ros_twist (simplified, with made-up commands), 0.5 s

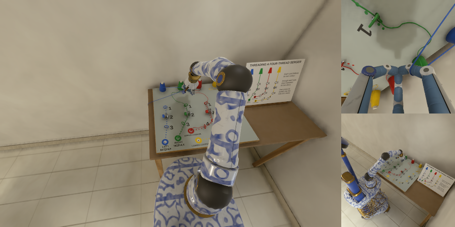R 687 -68 858, 38 -2 -92, 89 29 36, 0, tips 0 -7 135, 7 4 136, -5 4 136. Base. Head -6 51. Camera 15 142 1455, 62 -7 -78, -11 -99 0

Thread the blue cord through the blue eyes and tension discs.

twist: {linear: {x: 0.000, y: -0.004, z: 0.001}, angular: {x: 0.00, y: 0.00, z: 0.00}}
gripper: {position: 0.000}
thumb: {thumb_x: 0.000, thumb_y: 0.000, thumb_z: 0.000}
index: {index_x: 0.000, index_y: 0.000, index_z: 0.000}
middle: {middle_x: 0.000, middle_y: 0.000, middle_z: 0.000}
cmd_vel: {linear: {x: 0.000, y: 0.000}, angular: {z: 0.000}}
head: {pan: 0.00, tilt: 0.00}
